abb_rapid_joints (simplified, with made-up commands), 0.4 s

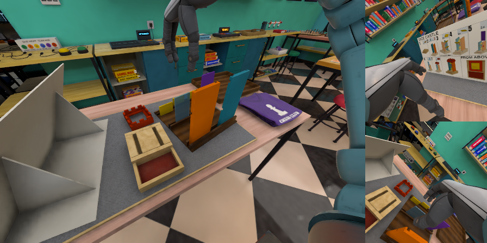R joints 149 47 -81 109 96 -94 56, 524 -181 1058, 1 0 -100, 99 15 1, 58, tips 15 10 124, 21 83 126, 4 84 125. L joints 136 65 -84 68 118 -92 -31, 582 413 1003, -4 -10 -99, -71 71 -4, 96, tips 15 12 123, 21 -106 124, 4 -106 125. Torso joints 90. Base. Head -28 42. Camera 250 -39 1143, 66 -35 -67, -47 -88 0
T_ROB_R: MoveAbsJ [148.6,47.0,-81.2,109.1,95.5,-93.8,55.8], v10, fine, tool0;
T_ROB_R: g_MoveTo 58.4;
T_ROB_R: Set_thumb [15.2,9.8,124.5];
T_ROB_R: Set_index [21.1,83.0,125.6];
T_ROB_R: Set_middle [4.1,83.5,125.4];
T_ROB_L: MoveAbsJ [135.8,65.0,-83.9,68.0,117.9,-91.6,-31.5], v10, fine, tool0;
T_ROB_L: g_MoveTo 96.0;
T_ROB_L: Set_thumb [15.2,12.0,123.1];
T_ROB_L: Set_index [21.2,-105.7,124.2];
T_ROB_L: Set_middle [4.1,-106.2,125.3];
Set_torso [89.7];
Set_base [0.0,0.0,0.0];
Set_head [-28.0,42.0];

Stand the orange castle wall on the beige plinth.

T_ROB_R: MoveAbsJ [146.7,60.2,-79.1,119.7,97.1,-94.3,52.6], v200, fine, tool0;
T_ROB_R: g_MoveTo 27.7;
T_ROB_R: Set_thumb [15.2,25.8,124.5];
T_ROB_R: Set_index [21.1,68.0,125.6];
T_ROB_R: Set_middle [4.1,68.3,125.4];
Set_base [0.0,-0.1,0.0];
